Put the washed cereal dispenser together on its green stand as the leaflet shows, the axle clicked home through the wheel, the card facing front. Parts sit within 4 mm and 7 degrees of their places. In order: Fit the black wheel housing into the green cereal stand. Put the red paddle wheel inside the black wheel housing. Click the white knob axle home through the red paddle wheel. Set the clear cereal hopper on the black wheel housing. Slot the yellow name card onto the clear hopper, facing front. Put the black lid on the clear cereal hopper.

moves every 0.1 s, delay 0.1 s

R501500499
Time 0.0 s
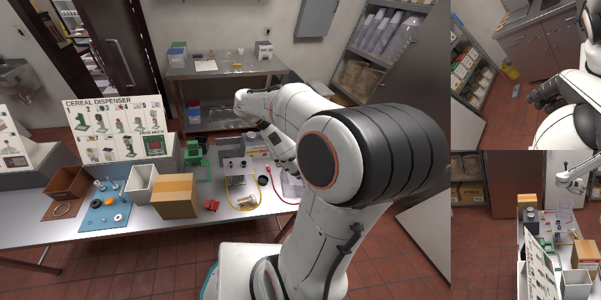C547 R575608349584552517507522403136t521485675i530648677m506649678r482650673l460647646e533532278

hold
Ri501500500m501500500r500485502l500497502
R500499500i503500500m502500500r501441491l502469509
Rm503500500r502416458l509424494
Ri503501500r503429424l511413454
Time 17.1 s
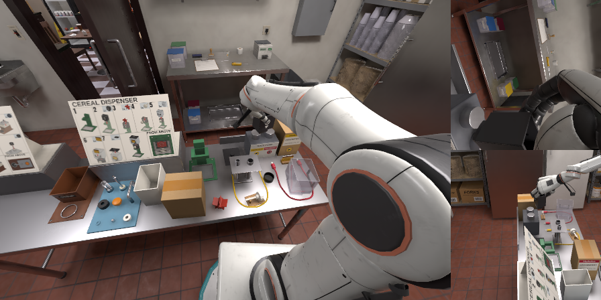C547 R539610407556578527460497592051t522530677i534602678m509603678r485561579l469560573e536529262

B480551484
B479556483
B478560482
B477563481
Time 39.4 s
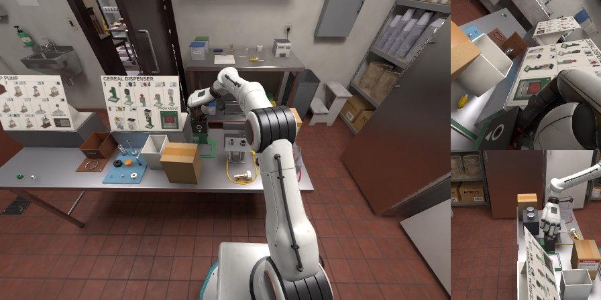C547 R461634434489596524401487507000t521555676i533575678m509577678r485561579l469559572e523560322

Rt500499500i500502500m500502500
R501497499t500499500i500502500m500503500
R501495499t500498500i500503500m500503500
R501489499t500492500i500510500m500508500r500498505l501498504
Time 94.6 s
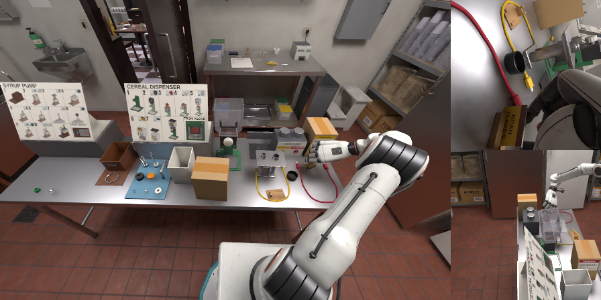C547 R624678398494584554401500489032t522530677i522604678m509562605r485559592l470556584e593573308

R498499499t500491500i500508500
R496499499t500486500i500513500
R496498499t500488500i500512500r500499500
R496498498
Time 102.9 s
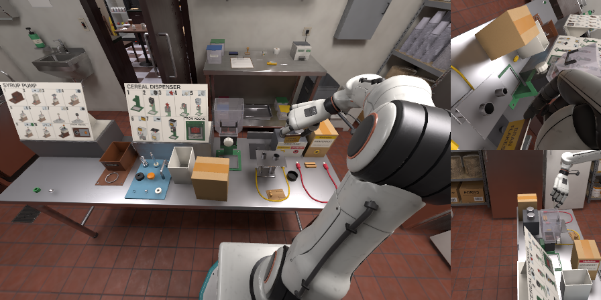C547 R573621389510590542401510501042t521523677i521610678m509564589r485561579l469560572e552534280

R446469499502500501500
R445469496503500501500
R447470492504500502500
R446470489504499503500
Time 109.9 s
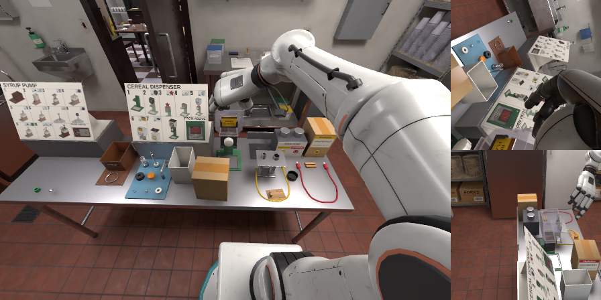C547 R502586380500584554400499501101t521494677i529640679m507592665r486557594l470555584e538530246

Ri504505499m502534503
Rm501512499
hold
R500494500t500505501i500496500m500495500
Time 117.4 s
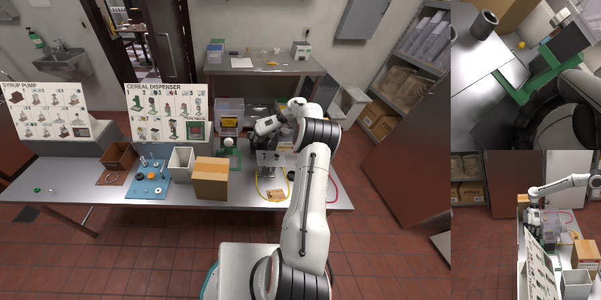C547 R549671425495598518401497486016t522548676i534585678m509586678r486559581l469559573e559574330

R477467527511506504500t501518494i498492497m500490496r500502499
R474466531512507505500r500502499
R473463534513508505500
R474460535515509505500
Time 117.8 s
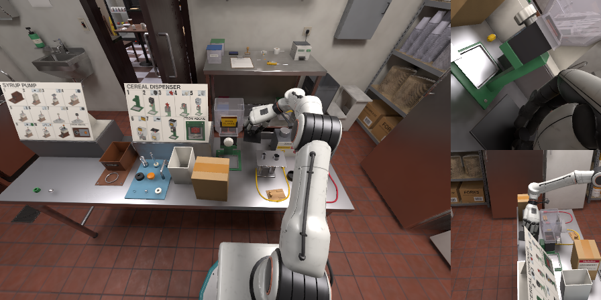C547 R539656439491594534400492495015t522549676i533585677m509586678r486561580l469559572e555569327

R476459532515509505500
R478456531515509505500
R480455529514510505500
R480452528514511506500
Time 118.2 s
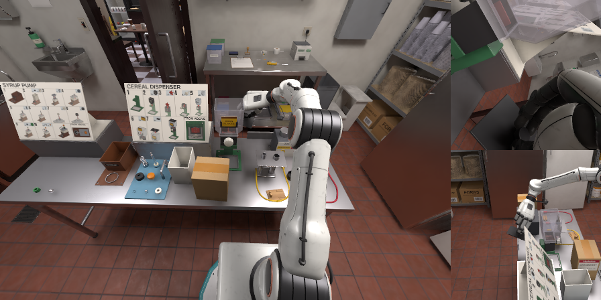C547 R529638455491584554401485506015t522549676i533585677m509586678r486561580l469559572e551563324

R483451526514511505500
R485449524514512505500
R487447521514513505500
R489445518513513506500
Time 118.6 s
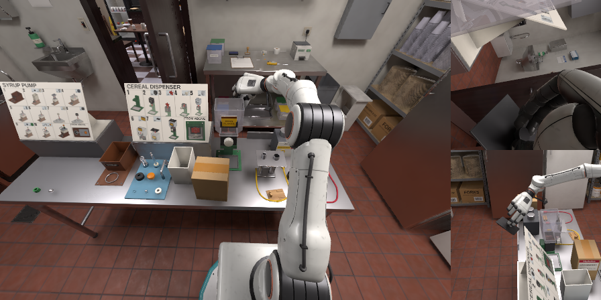C547 R521616467496571570405475520015t522549676i533585677m509586678r486561580l469559572e546556319

R492443516513514506500
R495441513512516506500
R497440507511518506500
R500439502510520507500
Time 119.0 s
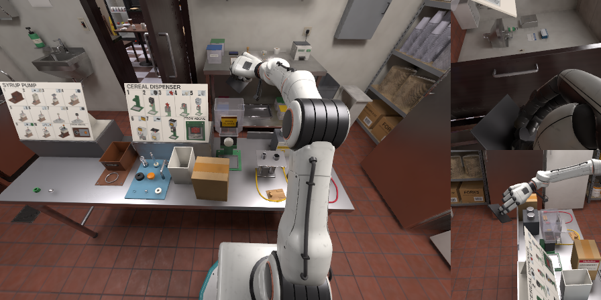C547 R519591474507559580414462535015t522549676i533585677m509586678r486561580l469559572e541549312

R504439494508522508500
R507441486506524509500
R509449473502525511500
R508462462496525511500
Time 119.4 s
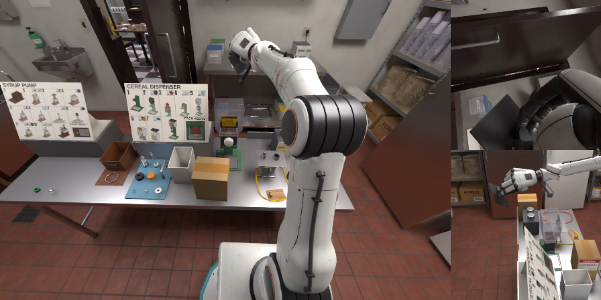C547 R522565471526554580436447556015t522549676i533585677m509586678r486561580l469559572e536541300

R505474453491523511500
R500490447487519511500
R496501445485515511500
R491506444484512510500
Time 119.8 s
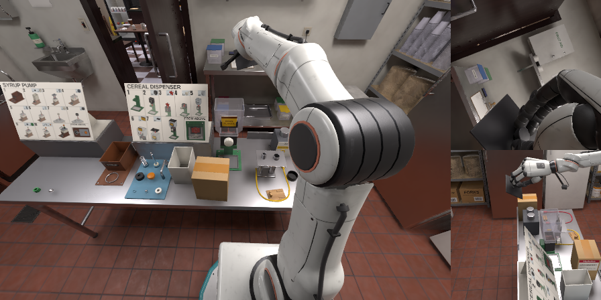C547 R523558449537570561467448579015t522549676i533585677m509586678r486561580l469559572e533534284

R487510444483509509500
R485512445482507508500
R483512447482504508500
R480514448481502509500
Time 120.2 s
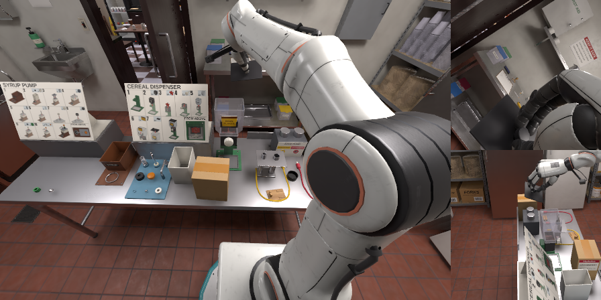C547 R517564425532586539483465592015t522549676i533585677m509586678r486561580l469559572e534530271

R477515450481501509500
R475518456481500509500
R477523478482499508500
R482527503485498506500
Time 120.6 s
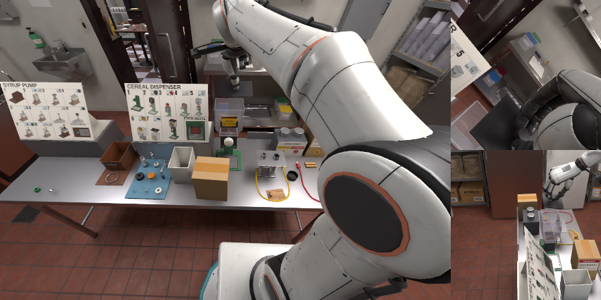C547 R506572404520597516487487598015t522549676i533585677m509586678r486561580l469559572e535529265

R491525517490499504500
R499515520
R503506512
hold
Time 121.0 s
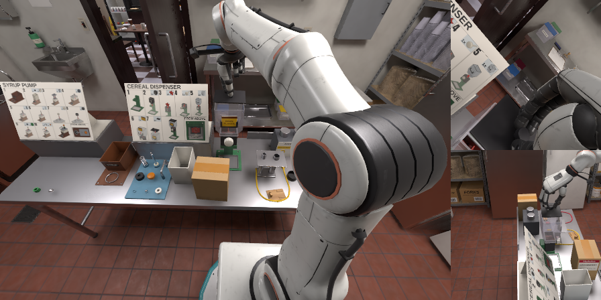C547 R502581410516599504486498599015t522549676i533585677m509586678r486561580l469559572e532531276

hold
hold
hold
hold
Rt501517495i499493498m499489495
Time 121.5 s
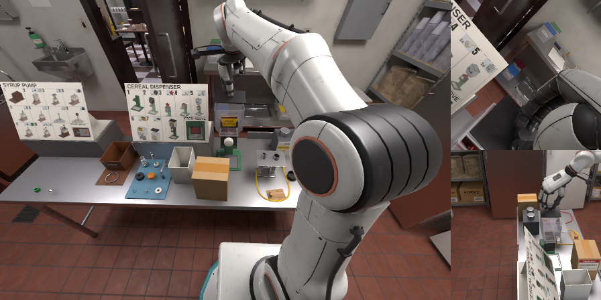C547 R502581410516599505486497599015t522549676i533585677m509586678r486561580l469559572e531532277

hold
hold
R500506496500498499500
R498513493500496499500
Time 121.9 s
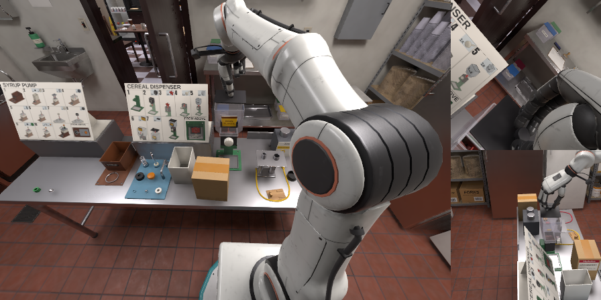C547 R502581410516599505486497599015t522549676i533585677m508586678r486561580l469559572e531532276

R498514494500497499500
R500510497
R501508499
R501507499
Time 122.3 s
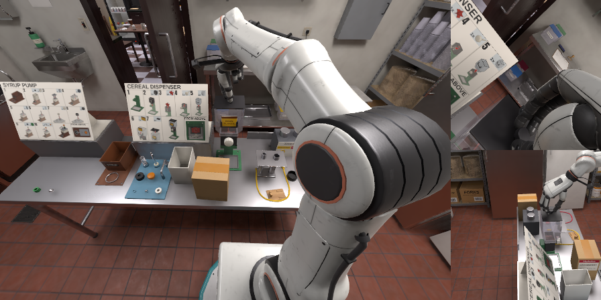C547 R501587409517598505482498598015t522549676i533585677m508586678r486561580l469559572e532531275

R501504498
hold
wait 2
Rt500509498i499497499m500495498
R501498499t500499500i500499500m500499500
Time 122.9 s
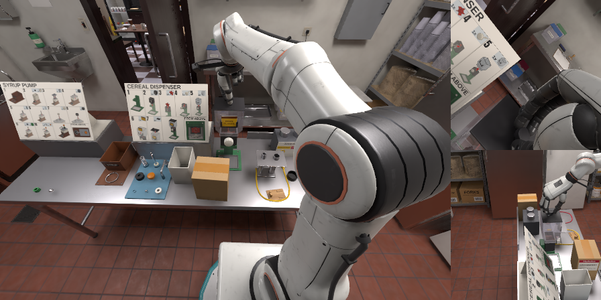C547 R501589408517598505482498598015t522549676i533585677m508586678r486561580l469559572e532531274

Ri500501500m500501500
R500498499t500499500i500502500m500502500
Rt500499500i500503500m500502500
R500496499t500498500i500503500m500503500
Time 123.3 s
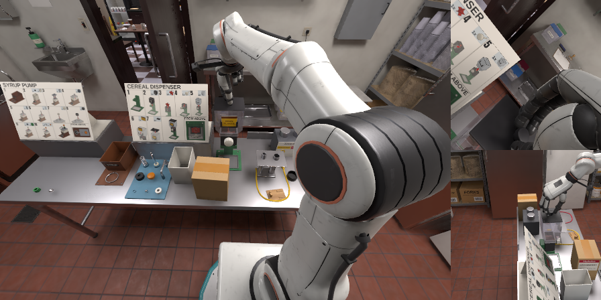C547 R501589408517598505482498598020t522546677i533587678m509588678r486561580l469559572e532531274

R499488498t500490499i500509500m500508499r500497504l500498504
R498479498t500490500i500509501m500509500r500496505
R497472498i500507500r500497510l501497508
R495469497
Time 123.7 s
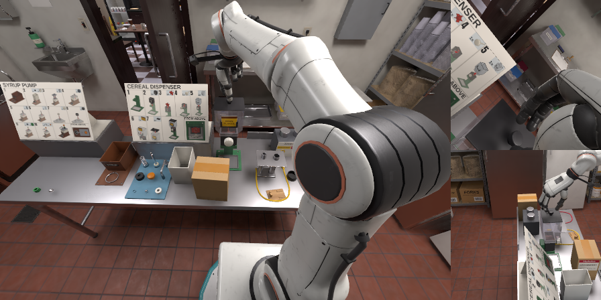C547 R500582408517598505482498598037t522537676i533596678m509596678r486558584l469557576e532531275

R496471497i500501500r500499505l501500505
R497477498r500500503l500500502
R499487499r500500503l500500503
Rr500500503
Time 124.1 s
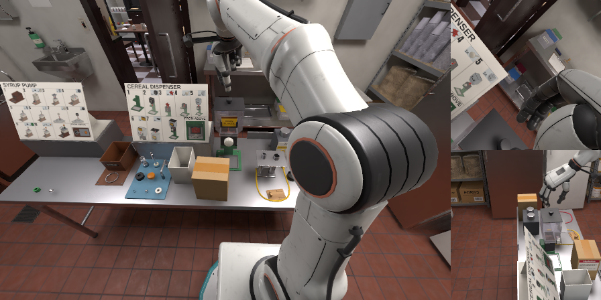C547 R498571408517598505482498598041t522535677i533598678m509598678r486557591l469556582e531532277

Rr500500502l501500502
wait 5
R501499498
hold
hold
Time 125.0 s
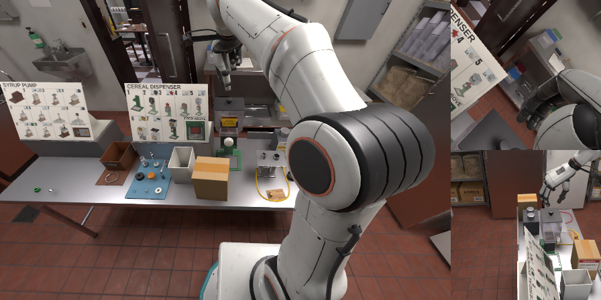C547 R498571408517598505482498598041t522535677i533598678m509598678r486557594l470556584e531532277

hold
hold
hold
hold
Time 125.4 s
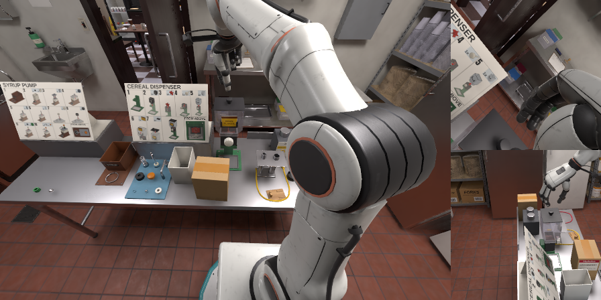C547 R498571407517598505482498598041t522535677i533598678m509598678r486557594l470556584e531532277

hold
hold
hold
hold
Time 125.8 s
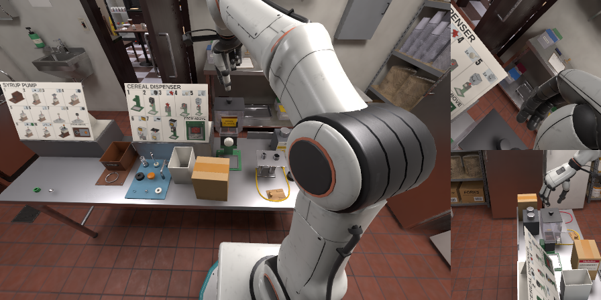C547 R498571407517598505482498598041t522535677i533598678m509598678r486557594l470556584e531532277

done
